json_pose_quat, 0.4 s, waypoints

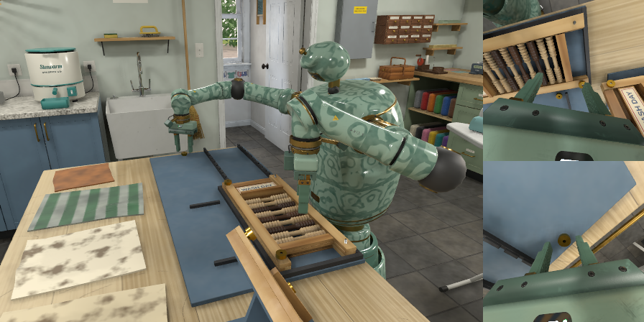R 570 -393 922, 0 0 -100, 81 -58 0, 46. L 426 378 1035, 0 0 -100, 43 90 0, 77. Base. Camera 793 1029 1420, -30 -88 -37, -95 32 -1
{"right": {"position": [0.570, -0.393, 0.922], "rotation": [0.002, 0.889, 0.458, -0.001], "gripper": 0.046}, "left": {"position": [0.426, 0.378, 1.035], "rotation": [0.000, -0.219, -0.976, 0.002], "gripper": 0.077}, "base": [0.000, 0.000, 0.000]}

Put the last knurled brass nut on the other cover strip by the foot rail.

{"right": {"position": [0.570, -0.394, 0.905], "rotation": [0.001, 0.889, 0.458, -0.001], "gripper": 0.006}, "left": {"position": [0.458, 0.367, 1.017], "rotation": [0.001, 0.082, -0.997, 0.002], "gripper": 0.034}}
